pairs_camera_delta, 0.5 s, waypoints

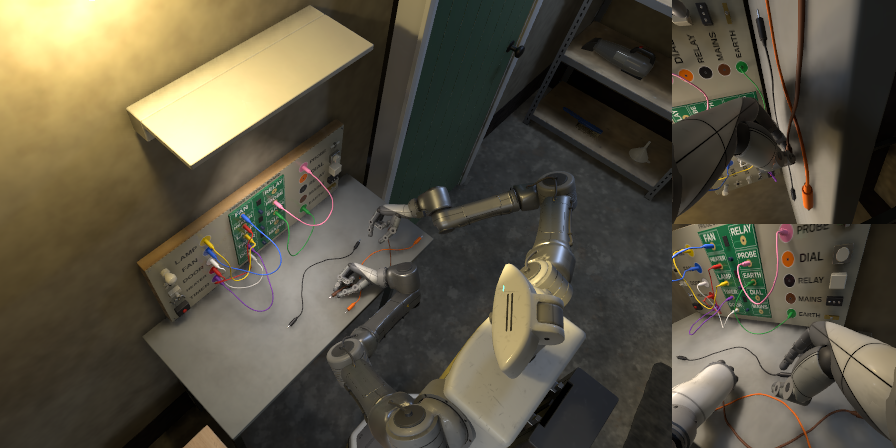R 133 40 1659, -44 83 34, -79 -54 30, 11, tips 15 31 134, 17 70 136, 7 47 80, -11 43 71. L 9 216 1636, -77 63 14, 52 73 -45, 0, tips 16 -39 135, 17 -61 136, 7 -48 71, -11 -44 63. Base. Camera 1492, 6 -55 -83

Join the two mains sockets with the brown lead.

R: position x=+0 y=+0 z=+0 grip=+1 thumb thumb_x=+0 thumb_y=-1 thumb_z=+0 index index_x=+0 index_y=+1 index_z=+0 ring ring_x=+0 ring_y=+0 ring_z=+0 | L: position x=+4 y=-30 z=-43 rotation rx=+0.1 ry=+0.1 rz=-0.1 thumb thumb_x=+1 thumb_y=-15 thumb_z=-4 index index_x=+2 index_y=+11 index_z=-3 middle middle_x=+0 middle_y=-1 middle_z=-4 ring ring_x=+0 ring_y=-2 ring_z=-2 | base forward=+0 left=+0 turn_left=+0.0
